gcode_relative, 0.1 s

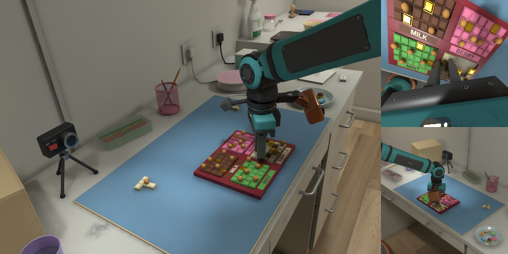R 592 -188 44, 0 0 -100, 64 -76 0, 20. Camera 261 430 527, 59 -64 -50, -77 -64 -9

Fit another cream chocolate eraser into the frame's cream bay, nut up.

G91 G1 X2.5 Y3.1 Z6.9 A0.1 B0.1 C-0.5 S19.6
